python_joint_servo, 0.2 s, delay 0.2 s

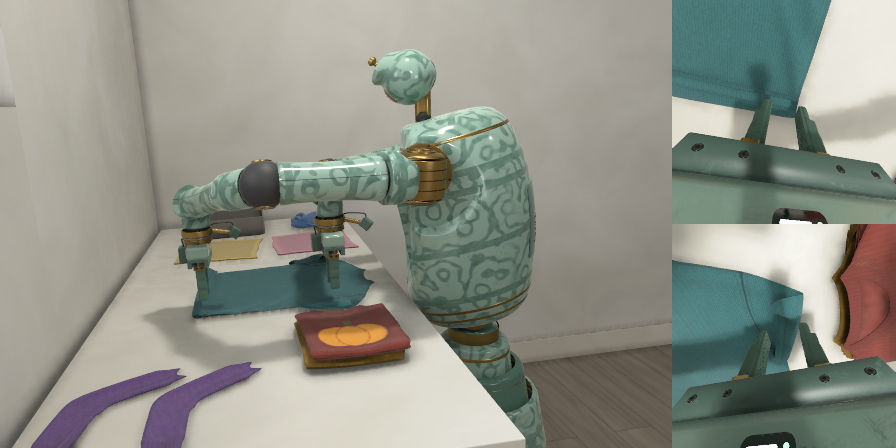R joints 94 -17 -92 93 -135 112 51, 313 157 867, 1 -1 -100, -38 92 -1, 39. L joints 107 34 -108 75 -109 91 -145, 606 234 858, 0 0 -100, -38 93 0, 32. Torso joints 238. Base. Camera -25 1391 1282, 25 -94 -22, -97 -24 -6
right.servo_j([1.642, -0.298, -1.600, 1.622, -2.348, 1.951, 0.892])
right.gripper.move(0.039)
left.servo_j([1.873, 0.585, -1.887, 1.308, -1.902, 1.594, -2.532])
left.gripper.move(0.032)
torso.move(0.238)
base.move(0.000, 0.000, 0.000)

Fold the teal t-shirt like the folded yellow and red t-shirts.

right.servo_j([1.628, -0.295, -1.611, 1.630, -2.357, 1.941, 0.901])
left.servo_j([1.863, 0.580, -1.887, 1.296, -1.903, 1.586, -2.532])
